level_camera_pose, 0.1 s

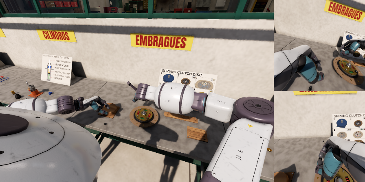R -12 570 722, -43 85 30, 59 2 81, 1, tips 24 41 133, 27 71 136, 8 56 79. L -217 583 622, 71 71 -3, -5 0 -100, 15, tips 22 -33 153, 23 -83 155, 8 -55 92. Base. Camera 704, -1 57 82, 100 2 0
R497643431457585530559502581001t500500500i500500500m500500500 L446646406571571497495500400015t500500500i500500500m500500500 B500500500

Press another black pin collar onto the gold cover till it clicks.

R502646425455585527555503583000t501504499i501495498 L446646406570571497495500400014
